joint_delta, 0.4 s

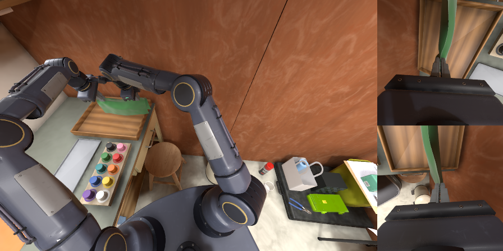R joints -27 59 14 48 -47 77 -29, 633 37 200, 33 -13 -93, 89 -29 36, 2. L joints 3 46 15 53 -27 65 -98, 686 202 200, 34 -14 -93, -89 29 -36, 2. Torso joints 469. Base. Camera 44 -24 674, 57 -21 -80, -34 -94 0

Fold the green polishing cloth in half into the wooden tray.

R459617461311465517507499 L529597534332515496374499 B500500500
